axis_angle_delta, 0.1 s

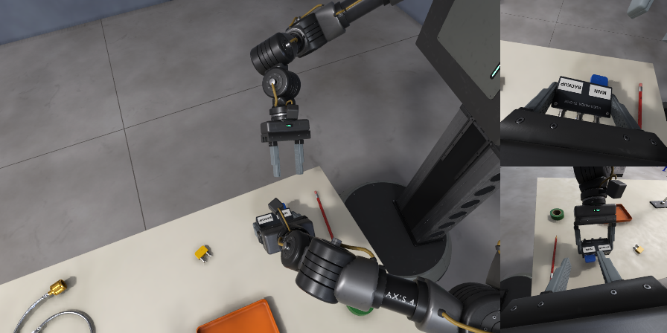R 533 76 144, 9 79 -60, 95 10 28, 50. L 584 162 53, 13 -68 -72, -99 -13 -5, 90. Camera 657 482 787, -5 -56 -83, -98 17 -6

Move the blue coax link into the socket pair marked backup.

right position: -0.1 0.0 0.0; rotation: -0.34 -0.91 -0.25 0.1
left position: -1.0 -0.1 4.6; rotation: -0.38 -0.90 -0.20 6.8; gripper: 8.0
